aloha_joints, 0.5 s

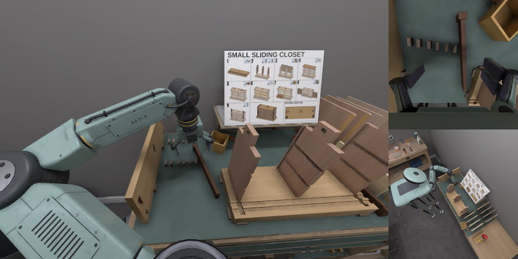R joints -66 105 66 123 -115 -94 108, 601 -21 130, 8 -11 -99, 16 -98 12, 116. Torso joints 614. Base. Camera 243 -5 508, 80 -4 -60, -6 -100 0
[-1.155, 1.826, 1.144, 2.152, -2.007, -1.639, 1.884, 0.97, 0.614, 0.000, 0.000, 0.000]

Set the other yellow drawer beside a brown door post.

[-1.118, 1.792, 1.151, 2.335, -1.678, -1.443, 1.742, 0.97, 0.614, 0.000, 0.000, 0.000]
